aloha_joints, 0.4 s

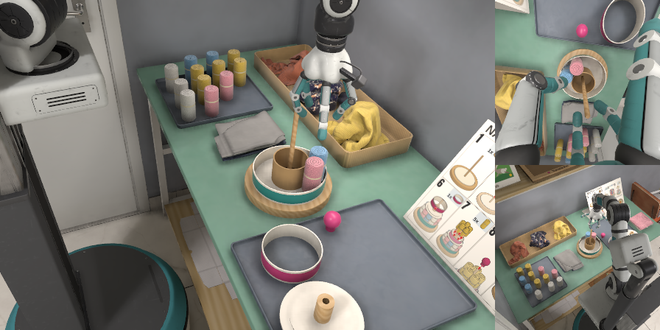R joints 27 37 89 0 54 -158, 592 -266 1052, 0 0 -100, -66 75 0, 59, tips 0 -38 147, 113 -36 129, 22 30 146, -22 30 146, -112 -36 130. Torso joints 783. Base. Camera 91 -933 1574, 34 69 -65, 91 -42 3
[0.465, 0.639, 1.558, 0.002, 0.939, -2.761, 0.37, 0.000, -0.038, 0.147, 0.113, -0.036, 0.129, 0.022, 0.030, 0.146, -0.022, 0.030, 0.146, -0.112, -0.036, 0.130, 0.783, 0.000, 0.000, 0.000]

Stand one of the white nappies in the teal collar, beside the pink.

[0.349, 0.483, 1.792, 0.003, 0.868, -2.501, 0.38, 0.000, -0.038, 0.147, 0.113, -0.036, 0.130, 0.022, 0.030, 0.146, -0.022, 0.030, 0.146, -0.112, -0.037, 0.129, 0.783, 0.000, 0.000, 0.000]
